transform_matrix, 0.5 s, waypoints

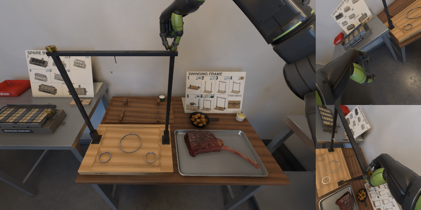R 552 -36 1300, 1 -1 -100, 77 64 0, 0, tips 18 36 122, 17 58 123, 7 44 70, -10 42 61, -21 41 56. L 179 581 1023, -1 -2 -100, -100 -9 2, 42, tips 15 -18 124, 24 -75 125, 7 -76 125, -10 -40 66, -22 -39 60. Base. Head 0 41. Camera 105 5 1436, 76 0 -65, 0 -100 0
right matrix: -0.638 0.770 0.011 0.552 0.769 0.639 -0.011 -0.036 -0.015 0.002 -1.000 1.300; gripper: 0.000; thumb: 0.018 0.036 0.122; index: 0.017 0.058 0.123; middle: 0.007 0.044 0.070; ring: -0.010 0.042 0.061; little: -0.021 0.041 0.056
left matrix: 0.091 -0.996 -0.014 0.179 -0.996 -0.091 -0.016 0.581 0.015 0.016 -1.000 1.023; gripper: 0.042; thumb: 0.015 -0.018 0.124; index: 0.024 -0.075 0.125; middle: 0.007 -0.076 0.125; ring: -0.010 -0.040 0.066; little: -0.022 -0.039 0.060
base: 0.000 0.000 0.000
head: -0.001 0.708

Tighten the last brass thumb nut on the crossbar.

right matrix: -0.634 0.773 0.012 0.554 0.773 0.634 -0.011 -0.041 -0.016 0.003 -1.000 1.301; gripper: 0.019; thumb: 0.004 0.024 0.124; index: 0.025 0.067 0.125; middle: 0.006 0.044 0.069; little: -0.022 0.041 0.056
left matrix: 0.091 -0.996 -0.016 0.180 -0.996 -0.091 -0.014 0.579 0.012 0.017 -1.000 1.024; middle: 0.006 -0.076 0.125; little: -0.021 -0.039 0.059
base: 0.000 0.000 -0.001
